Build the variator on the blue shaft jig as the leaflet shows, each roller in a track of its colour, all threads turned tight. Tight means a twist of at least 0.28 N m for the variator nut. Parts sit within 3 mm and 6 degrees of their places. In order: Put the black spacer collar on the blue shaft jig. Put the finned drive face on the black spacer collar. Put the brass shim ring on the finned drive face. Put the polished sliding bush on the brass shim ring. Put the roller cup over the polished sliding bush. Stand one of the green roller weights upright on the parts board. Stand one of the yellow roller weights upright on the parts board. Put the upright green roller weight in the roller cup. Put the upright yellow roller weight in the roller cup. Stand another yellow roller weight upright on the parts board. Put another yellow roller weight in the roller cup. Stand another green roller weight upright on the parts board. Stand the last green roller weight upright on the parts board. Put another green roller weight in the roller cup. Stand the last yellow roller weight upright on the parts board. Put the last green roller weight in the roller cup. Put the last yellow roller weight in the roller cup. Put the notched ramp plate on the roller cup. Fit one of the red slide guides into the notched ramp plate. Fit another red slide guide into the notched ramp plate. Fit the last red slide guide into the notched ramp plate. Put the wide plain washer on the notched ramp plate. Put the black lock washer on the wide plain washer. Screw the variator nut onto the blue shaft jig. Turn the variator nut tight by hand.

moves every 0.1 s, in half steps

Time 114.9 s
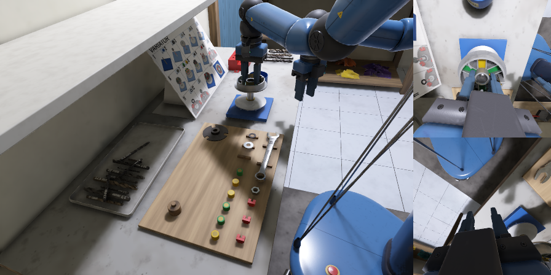C539 R573615444500600500412500453040e652562432 L531607463500600500587500451033e563546390

L501522498
L501520498
L501528498
L501536498
L501538498
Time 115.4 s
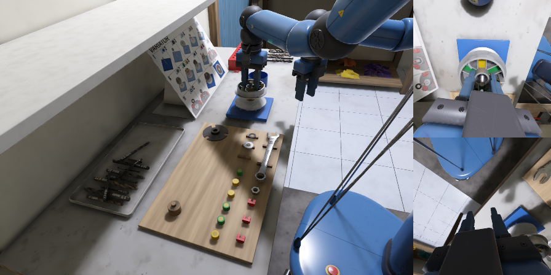C539 R573614444500600500412500453040e652562432 L531613463499600500587501451033e563546390

L501534498
L501530498
L501530498
L501530498
L501530498
